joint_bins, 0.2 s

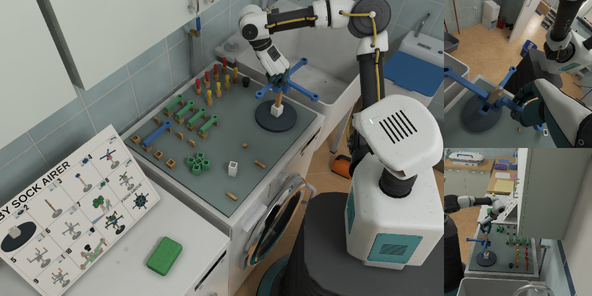R joints 1 139 98 152 -104 -141, 323 -440 1091, 4 -14 -99, -85 51 -11, 9, tips 15 35 125, 24 60 125, 6 59 126, -10 43 56, -22 41 51. Torso joints 232. Base. Camera 359 491 1901, 9 -61 -79, -99 -14 0

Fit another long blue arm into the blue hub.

128 127 131 125 131 128 0 128 128 128 128 128 128 128 128 128 128 128 128 128 128 128 128 128 128 128
